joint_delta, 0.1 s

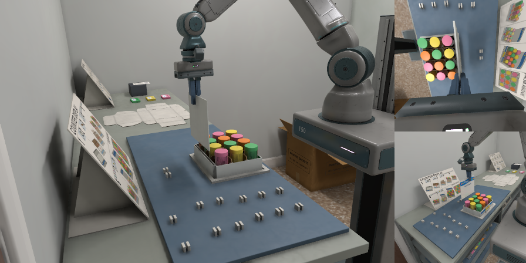R joints 58 32 50 106 -26 55 -85, 512 -151 236, 1 5 -100, 100 -3 1, 2. Torso joints 616. Camera 827 777 467, -30 -90 -32, -94 34 -5

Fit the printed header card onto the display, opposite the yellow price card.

R499513485513485477501498
